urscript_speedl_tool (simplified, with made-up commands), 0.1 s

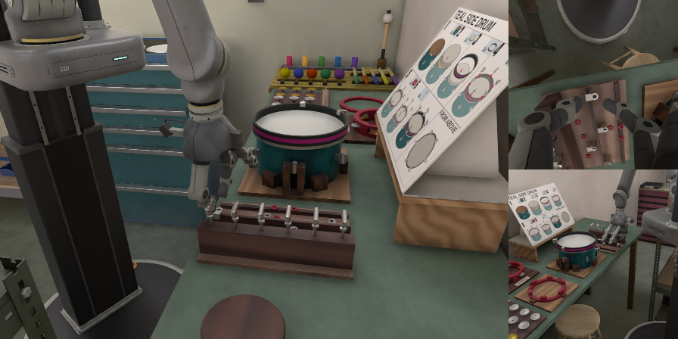R -84 401 641, 3 100 6, 39 -7 92, 33, tips 0 -29 176, 30 125 157, 0 27 178, -30 124 157. Base. Camera 468, -1 47 88, 100 2 0

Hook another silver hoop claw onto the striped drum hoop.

speedl(in_tool([-0.002, -0.002, 0.026, 0.00, 0.00, 0.00]), a=5)
rq_move(200)
set_thumb([0.000, 0.000, 0.000])
set_index([0.000, 0.000, 0.000])
set_middle([0.000, 0.000, 0.000])
set_ring([0.000, 0.000, 0.000])
set_base([0.000, 0.000, 0.00])
